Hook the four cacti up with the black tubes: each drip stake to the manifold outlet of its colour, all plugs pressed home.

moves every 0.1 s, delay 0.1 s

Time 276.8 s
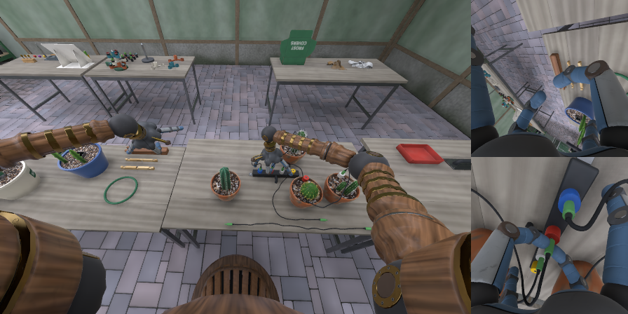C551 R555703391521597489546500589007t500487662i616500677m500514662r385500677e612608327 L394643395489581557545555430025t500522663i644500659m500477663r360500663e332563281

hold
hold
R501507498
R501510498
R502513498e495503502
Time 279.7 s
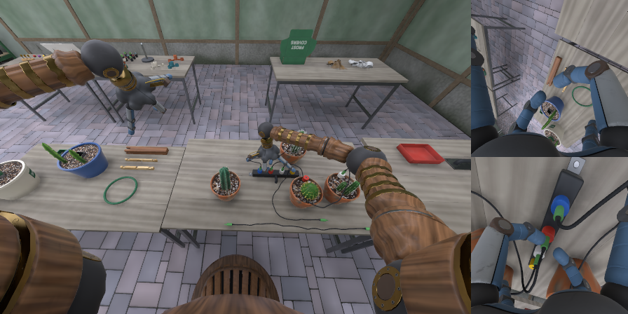C551 R548694394521597490545499589025t500478663i646500658m500522663r354500657e607602331 L409591397490581557587535466025t500522663i644500659m500477663r360500663e337543289

R469453500505496504500i501501498 L501497499e502501504
R471449489509494506500 L501499498500500500500
R473449478513493508500
R477454469515493509500i502500498e529493485
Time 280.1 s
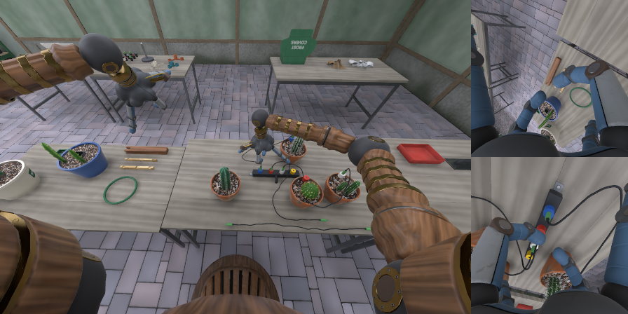C551 R534673392514599502538492592024t500478663i643500661m500522663r354500657e613595331 L409590397490582557588534467025t500522663i644500659m500477663r360500663e338542289

R479459462516493510500i503499497e529495483 L502499498
R479464455515494510500i503499497e526500482
R477468450514494509500e520504484
R473475447511494507500i503500497e507507492
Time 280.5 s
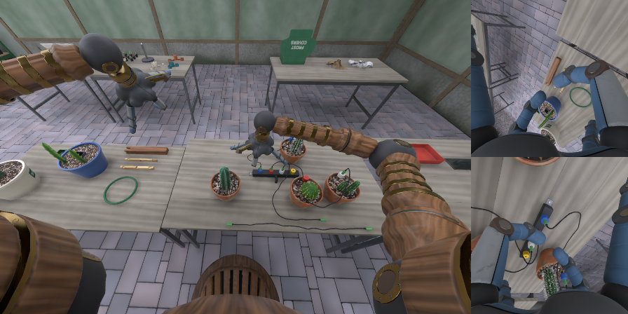C551 R523656376499596527531475592024t500478663i641500662m500522663r354500657e623594324 L409590398490581557588534467025t500522663i644500659m500477663r360500663e337543289

R468482446506495506500i503500497e495509501
R465492446500496504500i503500497e481510510
R465500447495496501500i503500497e470510516
R467508446491495498500e463511519
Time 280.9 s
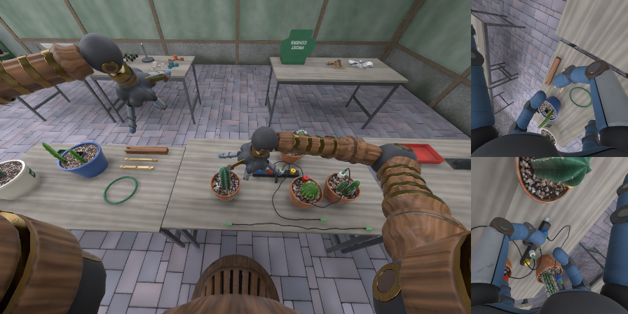C551 R509649354490594533527471592024t500478663i638500664m500522663r354500657e617598327 L409590398490581557588534467025t500522663i644500659m500477663r360500663e338542290

R470514444488494496500e460513518
R475520443486493494500e462501520
R481526444486493493500e464494519
R487535450487492494500i506500495e471506510
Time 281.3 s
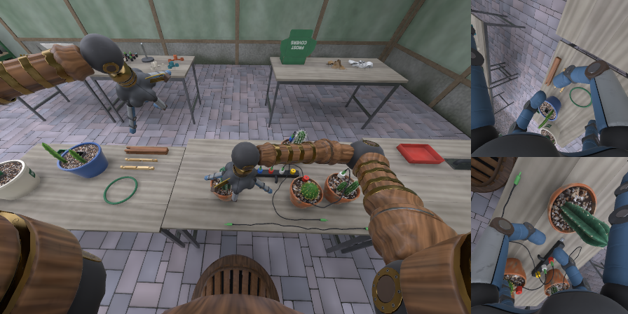C551 R497657329495599516516485598024t500478663i637500665m500522663r354500657e600599336 L409590398490581557588534467025t500522663i644500659m500477663r360500663e338543290

R490544458489492495500e478522501
R494553470492494497500e487529493
R497559481495495499500i505500496e496529488
R499559489497496500500i505500496e501526487
